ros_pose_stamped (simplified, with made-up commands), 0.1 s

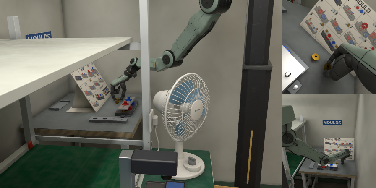R 720 -251 820, 3 1 -100, 92 38 3, 14, tips 19 33 149, 20 78 150, 8 52 90, -13 48 79. Base. Camera -59 1437 1371, 33 -90 -27, -94 -33 -3
pose: {position: {x: 0.7204, y: -0.2513, z: 0.8201}, orientation: {x: 0.556, y: 0.831, z: 0.013, w: 0.012}}
gripper: {position: 0.0136}
thumb: {thumb_x: 0.0193, thumb_y: 0.0327, thumb_z: 0.1487}
index: {index_x: 0.0204, index_y: 0.0785, index_z: 0.1502}
middle: {middle_x: 0.0082, middle_y: 0.0524, middle_z: 0.0896}
ring: {ring_x: -0.0133, ring_y: 0.0484, ring_z: 0.0794}
base: {forward: 0.0000, left: 0.0000, turn_left: 0.000}

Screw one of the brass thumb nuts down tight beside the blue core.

pose: {position: {x: 0.7194, y: -0.2503, z: 0.8284}, orientation: {x: 0.556, y: 0.831, z: 0.013, w: 0.013}}
gripper: {position: 0.0000}
thumb: {thumb_x: 0.0203, thumb_y: 0.0459, thumb_z: 0.1452}
index: {index_x: 0.0224, index_y: 0.0653, index_z: 0.1466}
middle: {middle_x: 0.0082, middle_y: 0.0514, middle_z: 0.0856}
ring: {ring_x: -0.0133, ring_y: 0.0484, ring_z: 0.0754}
base: {forward: 0.0001, left: 0.0000, turn_left: 0.000}
